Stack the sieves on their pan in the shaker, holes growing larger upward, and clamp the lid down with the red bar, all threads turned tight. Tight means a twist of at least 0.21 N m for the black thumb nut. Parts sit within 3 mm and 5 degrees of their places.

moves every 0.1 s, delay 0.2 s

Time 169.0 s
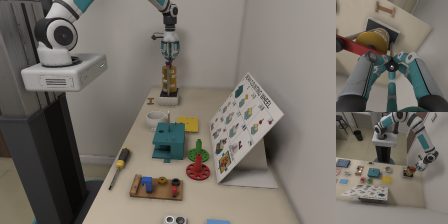C526 R507571576500600500579500561024t500481646i518494646m512517646r489516646l482494646e445465507

R499498499500550500500
R499498499500550500500
R499498499500551500500
R499498499500551499500
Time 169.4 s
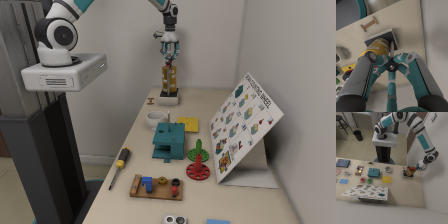C526 R507571576500600500599500488024t500481646i518494646m512517646r489516646l482494646e445465507

R499498499500550499500
R499498499501550500500
R499498499501551500500
R499498499500551500500
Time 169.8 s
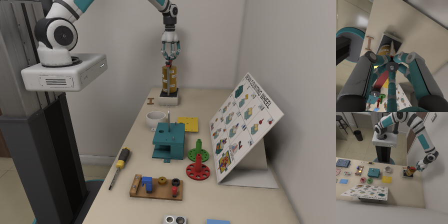C526 R507571576500600500563500422024t500481646i518494646m512517646r489516646l482494646e445465507

R499498499500550500500
R499498499500550500500
R499498499500551500500
R499498499500550500500
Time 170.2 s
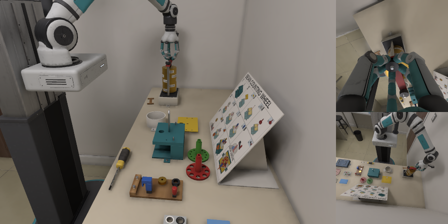C526 R507571576500600500500500400024t500481646i518494646m512517646r489516646l482494646e445465507

R499498499500537500500
R499498499500516500500
Rt500509495i487504493m491489493r507490494l513505493
Rt500508496i489504495m493491495r505492496l510504495
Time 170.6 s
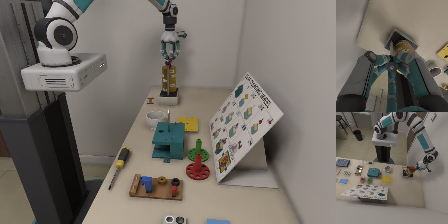C526 R507571576500600500449500414024t500481646i518494646m512517646r489516646l482494646e445465507

R499498499500500499500
Ri489504494
R499498498500500500500t500505497i492502496m495493496r504494496l508503496
Rt500502499i498501499m498498499r501498499l502501499
Rt500499500i501500500m500501500r500501500l500499500
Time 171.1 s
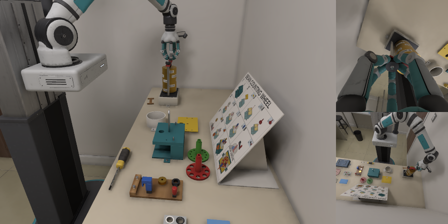C526 R507571577500600500449500414024t500481646i518494646m513517646r488516646l481494646e445465507

Rl499500500
R498499499500499500500t500499500i501500500m501501500r500501500
Rr499501500
R499499499500499500500t500497499i503499499m502503499r498503499l497499499
R499498499500497500500t500494500i507498500m503504500r497504500l493498500
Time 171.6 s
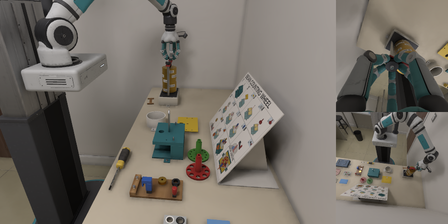C526 R507571576500600500450500413028t500478646i520493647m514518646r487518646l479493647e445465507

R499498499500491500500i506498500r497504500l493498500
R499498499500474500500l496499501
R499499499500458500500l499500500
R499499499500451500500
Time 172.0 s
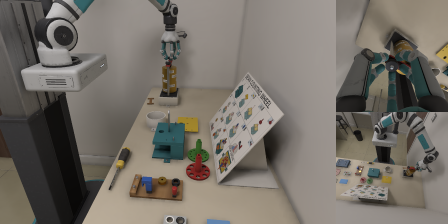C526 R507570576500600500461500408038t500473646i526492646m516522646r484521646l474491646e445465507

R499499499501450500500
R498499499501450500500
R499498499500450500500
R499498499500450500500
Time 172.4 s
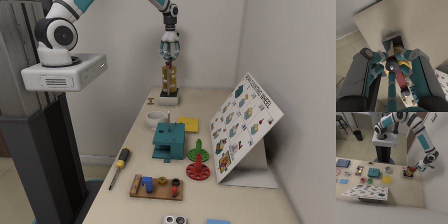C526 R507571576500600500543500410039t500472646i527491647m516522646r484522646l474491647e445465507

R499499499500450500500
R499499499500450499500
R499499499500450500500
R498499499500450500500
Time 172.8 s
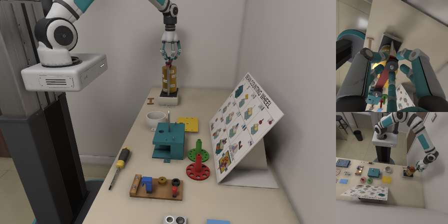C526 R507571576500600500594500465039t500472646i527491647m516522646r484522646l474491647e445465507

R499499499500450500500
R499498499500450500500
R499499499500450500500
R499499499500449500500
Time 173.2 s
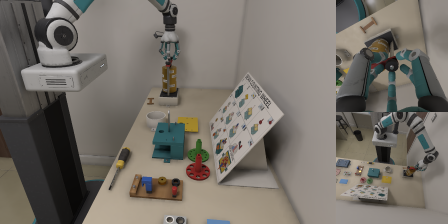C526 R507571576500600500595500531039t500472646i527491647m516522646r484522646l474491647e445465507

R499499499500449500500
R499499499500450500500
R499498499500450500500
R498498499500450500500
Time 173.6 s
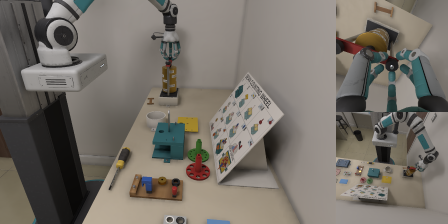C526 R507571576500600500546500589039t500472646i527491647m516522646r484522646l474491647e445465507

R499499499500450500500
R499499499500450500500
R499499499500450499500
R499498499500450499500
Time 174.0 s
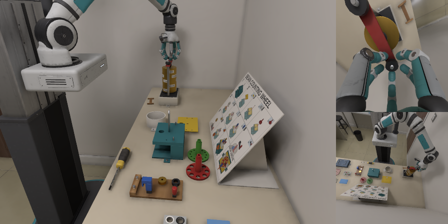C526 R507571576500600500471500596039t500472646i527491647m516522646r484522646l474491647e445465507

R498498499500450500500
R498499499500450500500
R499499499500450500500
R499499499500450500500
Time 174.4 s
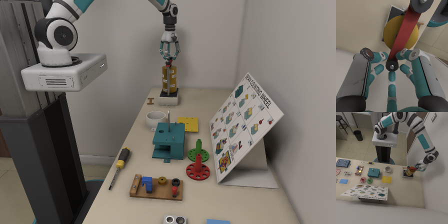C526 R507570576500600500412500548039t500472646i527491647m516522646r484522646l474491647e445465507

R499499499500450500500
R499499499500450500500
R499498499500465500500
R499498499500486500500
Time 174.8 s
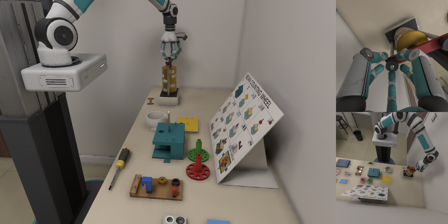C526 R507571576500600500404500474039t500472646i527491647m516522646r484522646l474491647e445465507

hold
hold
Rt500502500i498501500m499499500r501499500l502501500
Rt500504500i495501500m497497500r503497500l505501500
